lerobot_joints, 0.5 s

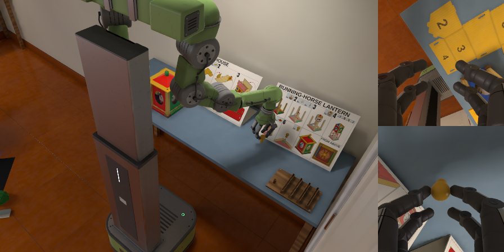R joints 23 -11 60 32 150 97 -21, 466 -358 91, 0 0 -100, -85 52 0, 25, tips 19 -21 147, 18 20 147, -18 17 146, -18 -19 146. L joints 50 -20 76 56 120 147 -143, 337 504 282, 0 0 -100, 84 -55 0, 39, tips 18 28 146, 18 -27 147, -18 -27 147, -18 27 147. Torso joints 847. Base. Camera -667 -729 1160, 59 44 -68, 62 -78 4
{"right_j1.pos": 22.7, "right_j2.pos": -10.8, "right_j3.pos": 59.6, "right_j4.pos": 32.4, "right_j5.pos": 150.4, "right_j6.pos": 97.0, "right_j7.pos": -20.7, "right_grip.pos": 20, "right_thumb_x.pos": 18.7, "right_thumb_y.pos": -20.7, "right_thumb_z.pos": 147.0, "right_index_x.pos": 18.4, "right_index_y.pos": 20.2, "right_index_z.pos": 147.1, "right_middle_x.pos": -18.4, "right_middle_y.pos": 17.3, "right_middle_z.pos": 146.3, "right_ring_x.pos": -18.4, "right_ring_y.pos": -19.0, "right_ring_z.pos": 146.1, "left_j1.pos": 50.2, "left_j2.pos": -19.6, "left_j3.pos": 75.7, "left_j4.pos": 56.3, "left_j5.pos": 120.2, "left_j6.pos": 147.5, "left_j7.pos": -143.2, "left_grip.pos": 31, "left_thumb_x.pos": 18.4, "left_thumb_y.pos": 27.5, "left_thumb_z.pos": 146.3, "left_index_x.pos": 18.4, "left_index_y.pos": -27.4, "left_index_z.pos": 146.7, "left_middle_x.pos": -18.4, "left_middle_y.pos": -27.4, "left_middle_z.pos": 146.7, "left_ring_x.pos": -18.4, "left_ring_y.pos": 27.4, "left_ring_z.pos": 146.7, "t1.pos": 847.4, "forward.pos": 0.0, "left.pos": 0.0, "turn_left.pos": 0.0}

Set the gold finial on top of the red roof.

{"right_j1.pos": 16.1, "right_j2.pos": -22.4, "right_j3.pos": 72.5, "right_j4.pos": 39.8, "right_j5.pos": 144.9, "right_j6.pos": 108.9, "right_j7.pos": -19.5, "right_grip.pos": 7, "right_thumb_x.pos": 18.7, "right_thumb_y.pos": -16.1, "right_thumb_z.pos": 145.4, "right_index_x.pos": 18.4, "right_index_y.pos": 13.0, "right_index_z.pos": 144.8, "right_middle_x.pos": -18.4, "right_middle_y.pos": 13.2, "right_middle_z.pos": 144.9, "right_ring_x.pos": -18.4, "right_ring_y.pos": -15.4, "right_ring_z.pos": 145.1, "left_j1.pos": 50.3, "left_j2.pos": -19.6, "left_j3.pos": 75.7, "left_j4.pos": 56.3, "left_j5.pos": 120.2, "left_j6.pos": 147.5, "left_j7.pos": -143.2, "left_grip.pos": 31, "left_thumb_x.pos": 18.4, "left_thumb_y.pos": 27.8, "left_thumb_z.pos": 146.3, "left_index_x.pos": 18.4, "left_index_y.pos": -27.7, "left_index_z.pos": 146.8, "left_middle_x.pos": -18.4, "left_middle_y.pos": -27.7, "left_middle_z.pos": 146.8, "left_ring_x.pos": -18.4, "left_ring_y.pos": 27.8, "left_ring_z.pos": 146.8, "t1.pos": 847.4, "forward.pos": 0.0, "left.pos": 0.0, "turn_left.pos": 0.0}
